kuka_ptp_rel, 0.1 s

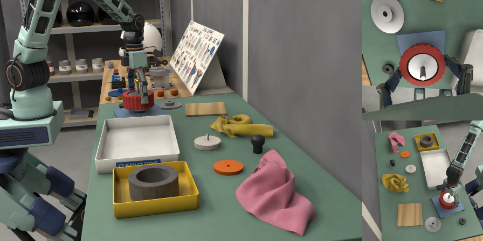R joints 38 24 69 122 -29 52 28, 388 131 78, 0 0 -100, 34 -94 0, 119. Torso joints 231. Base. Camera 378 -1388 480, 11 94 -31, 99 -12 -4

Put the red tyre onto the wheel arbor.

PTP_REL {A1 -0.13, A2 0.08, A3 -0.12, A4 0.00, A5 -0.10, A6 -0.04, A7 0.07}
GRIP(131.4)
